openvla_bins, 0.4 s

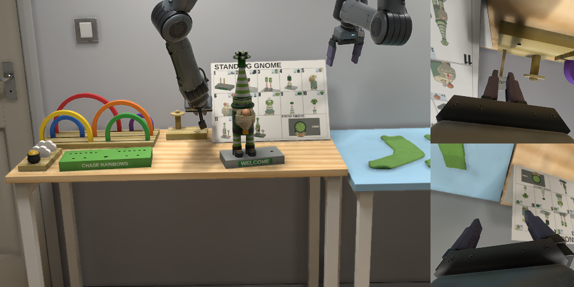R 449 -293 2129, -9 83 54, -92 14 -36, 94. L -54 -119 2201, 5 21 98, -100 2 4, 20. Base. Camera 614, -3 -96 -29

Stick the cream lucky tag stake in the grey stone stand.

128 128 128 128 128 128 255 129 131 135 128 126 127 53 128 128 128
